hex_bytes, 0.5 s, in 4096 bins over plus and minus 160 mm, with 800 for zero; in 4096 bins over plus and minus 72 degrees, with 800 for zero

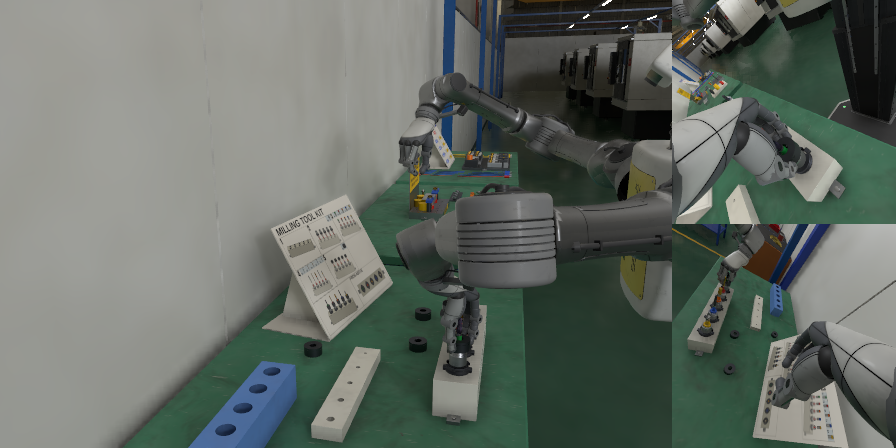R 212 271 1548, 0 100 0, -65 0 -76, 8, tips 17 34 123, 18 68 124, 7 47 80, -11 43 71. L 218 492 1006, 0 100 0, -65 0 -76, 34, tips 14 -26 134, 26 -75 135, 7 -77 135, -11 -46 60. Base. Camera 627, -1 25 97, 100 2 0

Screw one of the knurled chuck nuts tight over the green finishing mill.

8058047FD800800800EC680080080080080080080080080080080080081080E8247FF7FFA89D107F386A8148057CD80980A7C4811800800800800800800
